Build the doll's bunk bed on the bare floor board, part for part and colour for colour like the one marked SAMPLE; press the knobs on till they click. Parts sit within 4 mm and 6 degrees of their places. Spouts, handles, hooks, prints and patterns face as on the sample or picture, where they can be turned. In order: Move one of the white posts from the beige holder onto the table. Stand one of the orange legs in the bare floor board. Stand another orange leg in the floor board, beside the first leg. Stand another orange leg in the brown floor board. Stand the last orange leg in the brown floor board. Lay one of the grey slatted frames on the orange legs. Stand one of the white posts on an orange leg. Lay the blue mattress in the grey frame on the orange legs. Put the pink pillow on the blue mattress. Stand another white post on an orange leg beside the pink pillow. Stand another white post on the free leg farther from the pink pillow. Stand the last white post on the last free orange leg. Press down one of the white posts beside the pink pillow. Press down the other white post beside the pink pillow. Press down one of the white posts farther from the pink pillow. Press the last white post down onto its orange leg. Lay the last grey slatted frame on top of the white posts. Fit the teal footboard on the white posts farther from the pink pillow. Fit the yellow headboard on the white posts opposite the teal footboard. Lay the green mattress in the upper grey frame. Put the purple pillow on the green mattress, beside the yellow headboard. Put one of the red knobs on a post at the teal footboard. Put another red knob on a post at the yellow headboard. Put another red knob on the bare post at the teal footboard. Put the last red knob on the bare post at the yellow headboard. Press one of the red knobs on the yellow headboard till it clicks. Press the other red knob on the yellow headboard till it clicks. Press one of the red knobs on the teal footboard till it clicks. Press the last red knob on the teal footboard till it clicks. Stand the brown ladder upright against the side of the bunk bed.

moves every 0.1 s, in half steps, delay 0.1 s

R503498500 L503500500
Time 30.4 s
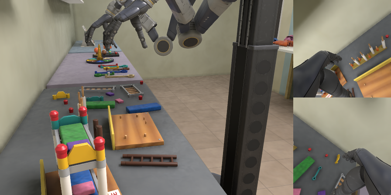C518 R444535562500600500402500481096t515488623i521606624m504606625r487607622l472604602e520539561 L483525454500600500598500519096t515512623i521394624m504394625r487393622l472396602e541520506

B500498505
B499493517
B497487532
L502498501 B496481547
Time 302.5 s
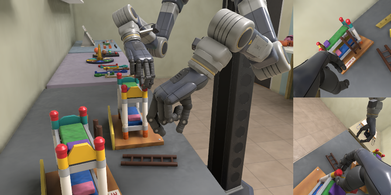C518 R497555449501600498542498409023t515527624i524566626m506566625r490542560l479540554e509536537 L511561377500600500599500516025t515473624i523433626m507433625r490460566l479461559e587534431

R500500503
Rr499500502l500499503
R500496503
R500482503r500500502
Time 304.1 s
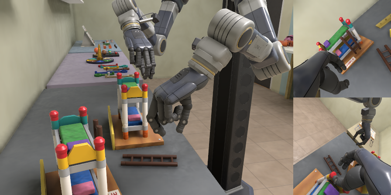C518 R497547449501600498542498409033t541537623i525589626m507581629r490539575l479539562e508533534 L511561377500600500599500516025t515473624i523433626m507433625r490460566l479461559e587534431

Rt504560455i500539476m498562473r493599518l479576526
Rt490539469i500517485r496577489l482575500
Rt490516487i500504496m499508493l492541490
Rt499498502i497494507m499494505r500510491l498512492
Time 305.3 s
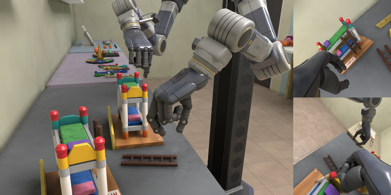C518 R497547449501600498542498409000t524548582i517551625m506544576r490540569l476538563e508533534 L511561377500600500599500516025t515473624i523433626m507433625r490460566l479461559e587534431

R500500503497502497500t498497498i500498500r500500498l501501498
R499502504494508495500i500499500
R499502504491512489500i500499500
R496504505488516487500
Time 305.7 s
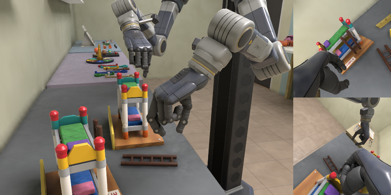C518 R496547449504600495539494408000t522544581i517548625m506543574r490540566l478539559e509536536 L511561377500600500599500516025t515473624i523433626m507433625r490460566l479461559e587534431

R498506506485518487500t499500500
R498506506486518488500
R499506504489514491500
R500506503492508493500
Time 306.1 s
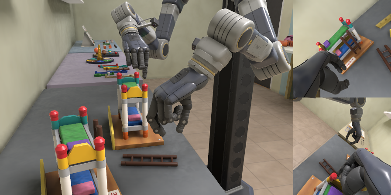C518 R496548449511598485527483405000t521544580i517547624m506543574r490540566l478539559e512539540 L511561377500600500599500516025t515473624i523433626m507433625r490460566l479461559e587534431

R500506503
R500504503
hold
hold
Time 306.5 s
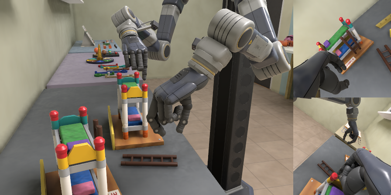C518 R496550449513597482523479405000t521544580i517547624m506543574r490540566l478539559e513541542 L511561377500600500599500516025t515473624i523433626m507433625r490460566l479461559e587534431

hold
R503508503
R505518504500502500500
R503526505
R502526504
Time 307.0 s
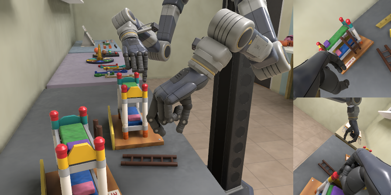C518 R496552449513597482522479405000t521544580i517547624m506543574r490540566l478539559e514542543 L511561377500600500599500516025t515473624i523433626m507433625r490460566l479461559e587534431

R500530506
R500538506
R501540508i500502501
hold
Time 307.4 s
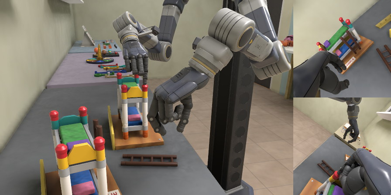C518 R496553449513597479522476405000t521544580i517547624m506543574r490540566l478539559e514543544 L512561377500600500599500516025t515473624i523433626m507433625r490460566l479461559e587534431

R503540508
R505540510
R504540511
R498540511
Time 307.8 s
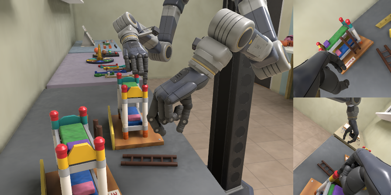C518 R496553449513597478522476405000t521544580i517549625m506543574r490540566l478539559e515543545 L511561377500600500599500516025t515473624i523433626m507433625r490460566l479461559e587534431

R496540507
R497540503i500498499
R500540503
R503538505
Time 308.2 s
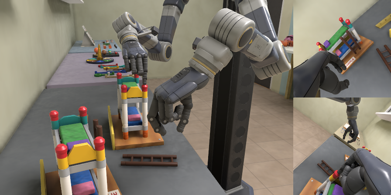C518 R496553449514597478522475406000t521544580i517549625m506543574r490540566l478539559e514543544 L512561377500600500599500516025t515473624i523433626m507433625r490460566l479461559e587534431

R503526505i499501500
R503510505i499502501
R502494504i499502501
R503480503
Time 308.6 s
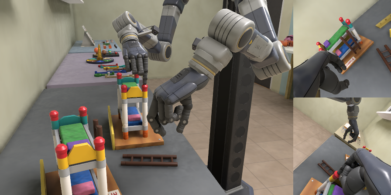C518 R496553449514597481522478405000t521544580i517549625m506543574r490540566l478539559e514542543 L511561377500600500599500516025t515473624i523433626m507433625r490460566l479461559e587534431

R503478503i500497499
R505488504i500497499
hold
hold
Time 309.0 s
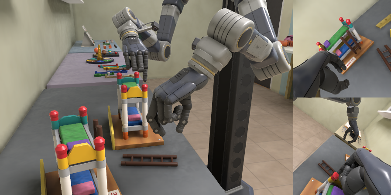C518 R496550449513597482522479405000t521544580i517548625m506543574r490540566l478539559e513542543 L511561377500600500599500516025t515473624i523433626m507433625r490460566l479461559e587534431

R496488502
R492476501
R476480497
R459492496
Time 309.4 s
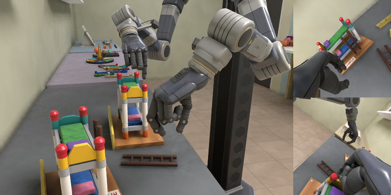C518 R495547449513597482522479405000t521544580i517547624m506543574r490540566l478539559e511540541 L511561377500600500599500516025t515473624i523433626m507433625r490460566l479461559e587534431

R443502493
R434508491
R447510494
R467510498
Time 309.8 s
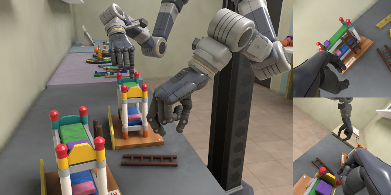C518 R482548447514597482522479405000t521544580i517548624m506543574r490540566l478539559e506535538 L511561377500600500599500516025t515473624i523433626m507433625r490460566l479461559e587534431

R487508499
hold
R502500501
hold
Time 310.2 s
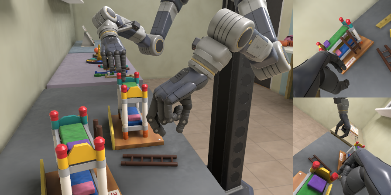C518 R479549446513597482522479405000t521544580i517548624m506543574r490540566l478539559e505534537 L511561377500600500599500516025t515473624i523433626m507433625r490460566l479461559e587534431

hold
hold
R503508505
R502518507502498501500
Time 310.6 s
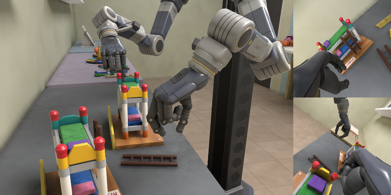C518 R480550446513597482522479405000t521544580i517548624m506543574r490540566l478539559e505535538 L511561377500600500599500516025t515473624i523433626m507433625r490460566l479461559e587534431

R500526506
R502528504
R502532504500500500500
R502540507i500501500
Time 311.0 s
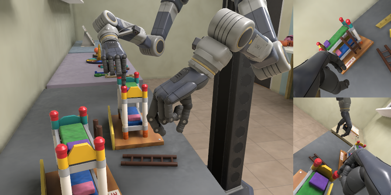C518 R479553446513597480523478405000t521544580i517547624m506543574r490540566l478539559e506535538 L511561377500600500599500516025t515473624i523433626m507433625r490460566l479461559e587534431

R501542508
hold
R503542508i500502501
R505542512i499504501
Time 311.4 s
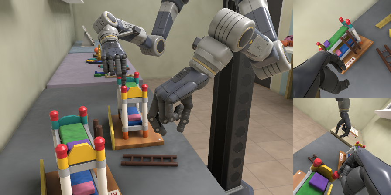C518 R479553446513597479523476406000t521544580i517547624m506543574r490540566l478539559e506535539 L512561377500600500599500516025t515473624i523433626m507433625r490460566l479461559e587534431

R504542514i499503501
R499542513i500501500
R498540509
R498540506
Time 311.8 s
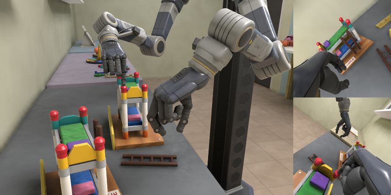C518 R479553446513597479523476406000t521544580i517548625m506543574r490540566l478539559e506536539 L512561377500600500599500516025t515473624i523433626m507433625r490460566l479461559e587534431

R500540506
R505538507i499501500
R506524508i499501500
R505508507
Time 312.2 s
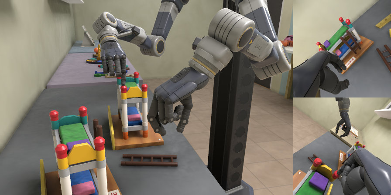C518 R479553446513597479523477405000t521544580i517547624m506543574r490540566l478539559e505536539 L511561377500600500599500516025t515473624i523433626m507433625r490460566l479461559e587534431

R502492504
R503480503
R505478504i500501501
R505488504i500501500
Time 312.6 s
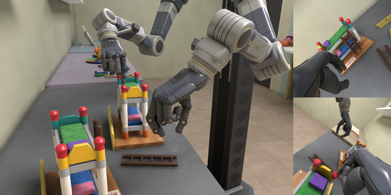C518 R479551446513598482523480405000t521544580i518546624m506543574r490540566l478539559e505535538 L511561377500600500599500516025t515473624i523433626m507433625r490460566l479461559e587534431

Ri500502501
hold
Ri500501500
hold
